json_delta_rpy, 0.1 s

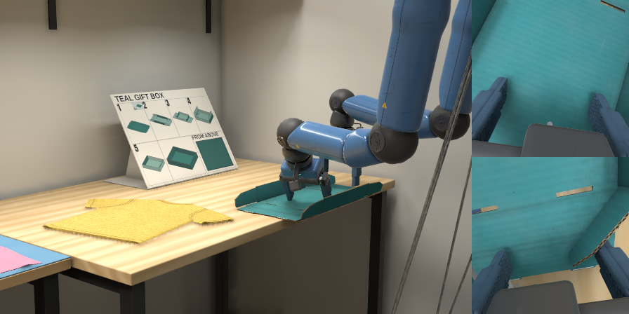R 444 -278 29, 1 0 -100, 99 -12 1, 94. L 439 -66 20, 6 -58 -81, -99 -10 0, 94. Base. Camera -302 1498 414, 52 -84 -17, -85 -53 0

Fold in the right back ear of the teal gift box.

{"right": {"position": {"x": -2.5, "y": 11.8, "z": 0.3}}}
